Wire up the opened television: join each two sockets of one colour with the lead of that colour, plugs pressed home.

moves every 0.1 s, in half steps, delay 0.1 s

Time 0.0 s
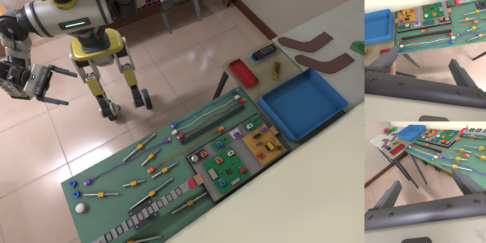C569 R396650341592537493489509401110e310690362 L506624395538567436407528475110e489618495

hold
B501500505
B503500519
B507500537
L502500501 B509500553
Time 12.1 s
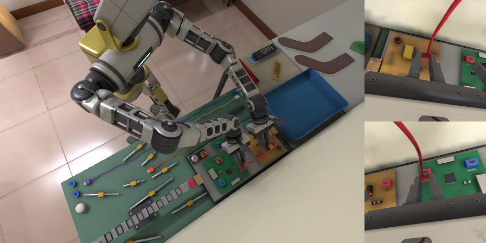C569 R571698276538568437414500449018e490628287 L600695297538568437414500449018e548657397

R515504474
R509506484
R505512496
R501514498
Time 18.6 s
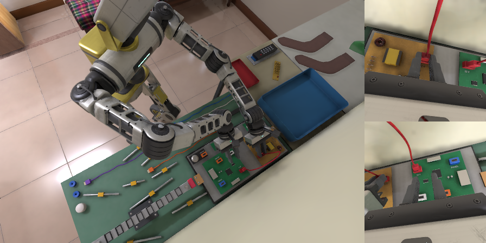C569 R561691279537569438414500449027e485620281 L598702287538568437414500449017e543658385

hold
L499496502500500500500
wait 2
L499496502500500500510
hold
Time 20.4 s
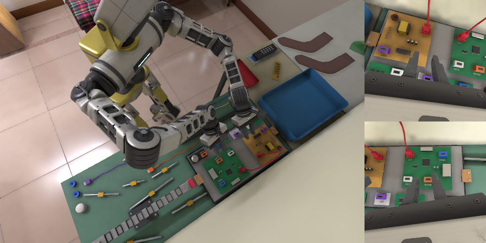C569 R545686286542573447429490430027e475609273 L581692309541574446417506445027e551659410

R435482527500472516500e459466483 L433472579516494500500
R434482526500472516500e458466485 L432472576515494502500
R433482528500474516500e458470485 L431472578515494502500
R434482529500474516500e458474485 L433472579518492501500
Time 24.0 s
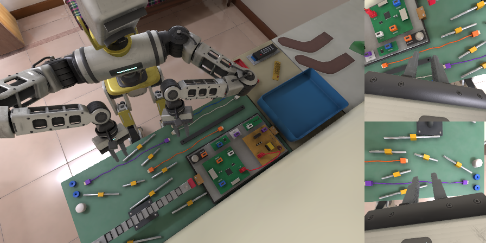C569 R444674279514586451426476437027e376594285 L505674302522586455403525499027e561641345

hold
hold
R489504496503494506500 L495504501506504497500e500486493
R476508490505488515500 L489508503515508495500e491472483
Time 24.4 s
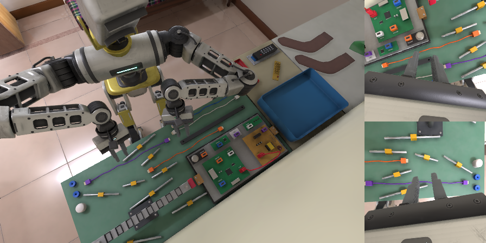C569 R444674279513587452427476436027e376594285 L505674302522587455403525500027e561641346

R460514481507480523500 L483512501523514493500e485460475
R450518478511474529500 L479518504528518491500e480452467
R441522474514470536500e456532504 L474522505532522489500e471450462
R437522472514466539500e456548495 L472522504536524486500e463448457
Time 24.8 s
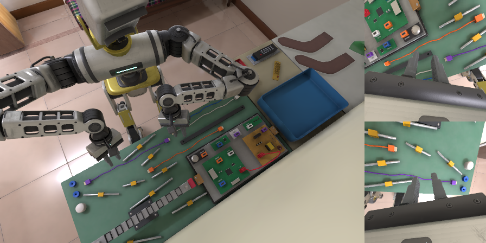C569 R434678274502592460447467422027e368597286 L500678303524593471406530518027e556630339

R436524471513466540500e463548492 L472522504539524486500e455452455
R436522471513466540500e474540494 L472522504540524487500e450464454
R437526472513466540500e481536493 L473526507540524487500e448472455
R441528474513466540500e489534491 L474528505538524487500e444484458
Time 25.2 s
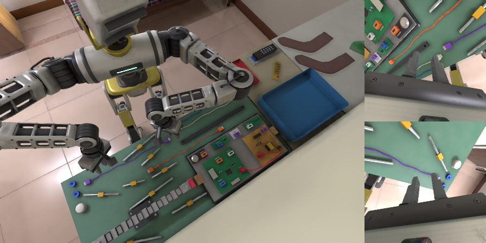C569 R420683268484593468478465409027e361607284 L494683304531595494415530543027e546622329

R444530476513466540500e497532489 L475530506538524487500e443494459
R447532476513466540500e501534487 L478534506538524487500e437496461
R450536478514466539500e506532485 L479536504539524486500e435498461
R456538481514466539500e516524484 L479540504539524486500e429502463
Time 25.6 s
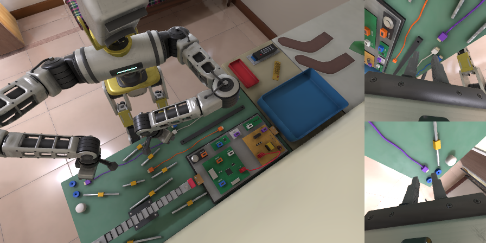C569 R410689264467590471507471404027e361612282 L490689305539591511426524562027e536621322

R461542484512466539500e525524482 L481546505538526487500e427512466
R465546484512466539500e526534480 L485548503538524487500e427516471
R469546486514468536500e527534481 L487544502535522488500e433526476
R475540487511472532500 L487538502529520489500
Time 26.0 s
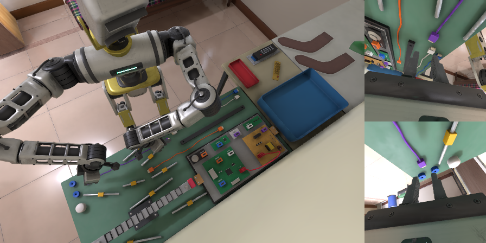C569 R402699260450580469537487408027e365618279 L486699306551581528440510579027e521623315

R480530491508478526500 L492530502523514493500
R487522495506484517500 L495522501516510496500
R492512498504492509500
hold
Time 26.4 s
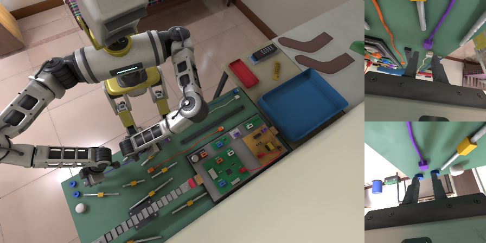C569 R398705258442573465551500414027e371622276 L484705306558573535449500586027e511630312

L500500500
L500500500500500500500
R502502501 L500502500
R504512500500504500500 L500514500500504500500
R507522500499506497500 L501524498498506499500
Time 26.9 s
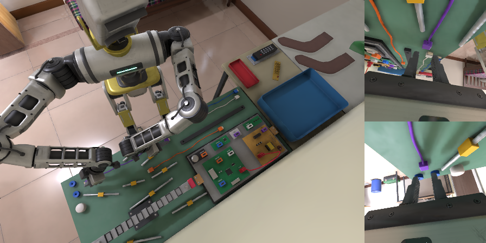C569 R398705258441573465551500414027e371623276 L484705306558573535449500586027e511630312

R504524500 L501526498499506497500
R500520500500502500500e504522498 L500520500
R500520500e497524498 L500518500
R500518500e496526500 L500516500
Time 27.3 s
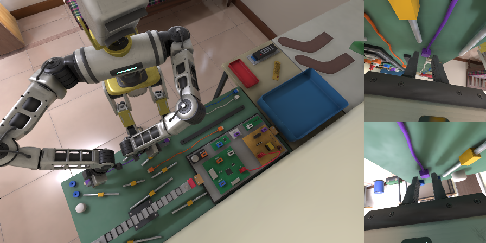C569 R398710258440573467548500413027e373626275 L485710306560573533452501588027e509633312

R500510500 L500510500
hold
hold
R500500500500500500473 L500500500499500502472
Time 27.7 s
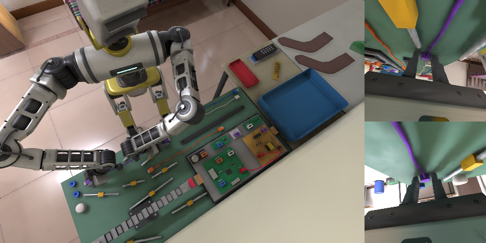C569 R398712258440573467548500413027e373629275 L485712306560573533452501588027e509635311

hold
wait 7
L501500498
hold
hold
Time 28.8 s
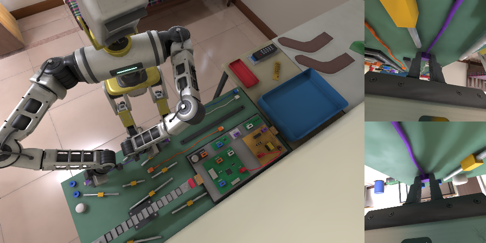C569 R398712258440573467548500413018e373629275 L485712306560573532452501588018e509635312

hold
R500480500 L500484500
R502458501499502497500 L502464501500498500500
R517438507495512485500 L507442500491492504500
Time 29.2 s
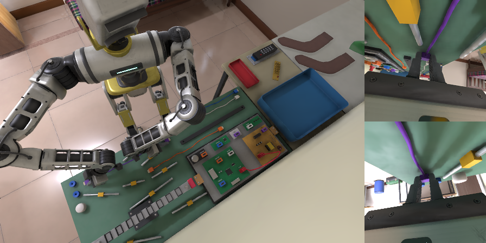C569 R398709258441573467548500412018e372629275 L485710306560573532452501588018e509634312

R531426514490522473500 L513428498477484507500
R541416517487530467500 L518416497467478513500
R545414522486534461500 L520412498461474514500
R548418521484534460500 L521416496460474516500
